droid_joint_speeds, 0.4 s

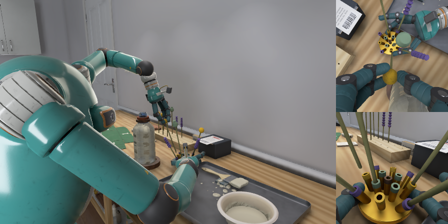R joints 58 17 -63 75 112 -11 13, 478 216 33, 26 94 -22, 96 -23 14, 85, tips 0 -50 148, 12 76 146, -12 29 147. L joints 105 100 -88 137 -90 62 -66, 394 264 202, 30 -15 -94, -60 -79 -7, 9, tips 0 14 144, 12 -11 146, -12 -14 146. Torso joints 456. Base. Camera 211 -711 447, 20 96 -21, 98 -21 -3

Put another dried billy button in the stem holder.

[0.00, 0.00, 0.00, 0.00, 0.00, 0.00, 0.00, 0.45, 0.000, 0.000, 0.000, 0.000, 0.000, 0.000, 0.000, 0.000, 0.000, -0.05, -0.03, -0.02, -0.04, -0.04, -0.04, -0.01, 1.00, 0.000, 0.000, 0.000, 0.000, 0.000, 0.000, 0.000, 0.000, 0.000, 0.000, 0.000, 0.000, 0.000]
